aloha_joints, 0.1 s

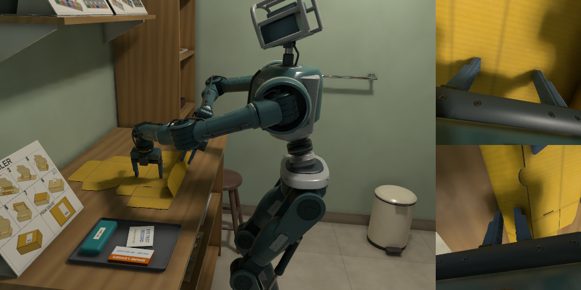R joints 80 27 -103 117 52 -80 5, 410 -58 55, 36 0 -93, 93 2 36, 19. L joints 73 16 -90 64 88 -67 -44, 546 30 17, 0 -26 -97, -100 0 0, 89. Torso joints 395. Base. Camera 111 1383 649, 11 -94 -34, -99 -12 2
[1.274, 0.274, -1.576, 1.112, 1.534, -1.172, -0.762, 0.81, 1.388, 0.471, -1.800, 2.034, 0.911, -1.393, 0.086, 0.18, 0.395, 0.000, 0.000, 0.000]

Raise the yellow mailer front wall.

[1.260, 0.270, -1.584, 1.107, 1.529, -1.160, -0.766, 0.82, 1.374, 0.464, -1.806, 1.970, 0.894, -1.356, 0.048, 0.18, 0.395, 0.000, 0.000, 0.000]
